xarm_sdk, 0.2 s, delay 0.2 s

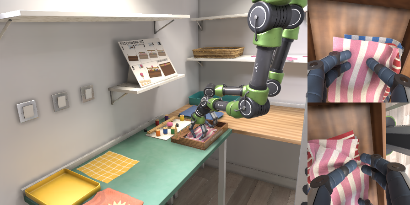R 467 -117 60, -35 0 -94, -94 6 35, 6, tips 0 -12 145, 12 11 146, -12 11 146. L 493 30 32, 0 0 -100, 100 0 0, 26, tips 0 22 146, 12 -21 146, -12 -21 147. Base. Camera -167 1293 670, 59 -76 -28, -80 -60 -6
right.set_servo_cartesian([467.3, -117.2, 60.0, 159.7, -1.4, -93.3])
right.set_gripper_position(39)
right.move_thumb(0.0, -11.9, 145.1)
right.move_index(11.5, 10.8, 146.5)
right.move_middle(-11.5, 11.1, 146.2)
left.set_servo_cartesian([492.5, 29.8, 32.1, -179.9, -0.2, 90.0])
left.set_gripper_position(177)
left.move_thumb(0.0, 22.3, 145.8)
left.move_index(11.5, -21.2, 146.4)
left.move_middle(-11.5, -20.9, 146.6)
base.move(0.0, 0.0, 0.0)

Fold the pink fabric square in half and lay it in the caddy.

right.set_servo_cartesian([466.9, -117.3, 49.4, 159.7, -1.4, -93.3])
right.set_gripper_position(42)
right.move_thumb(0.0, -12.2, 145.2)
right.move_index(11.5, 11.2, 146.6)
right.move_middle(-11.5, 10.9, 146.6)
left.set_servo_cartesian([492.6, 30.1, 31.5, -179.8, -0.2, 90.1])
left.move_thumb(0.0, 22.4, 146.0)
left.move_index(11.5, -22.1, 146.2)
left.move_middle(-11.5, -20.5, 146.7)
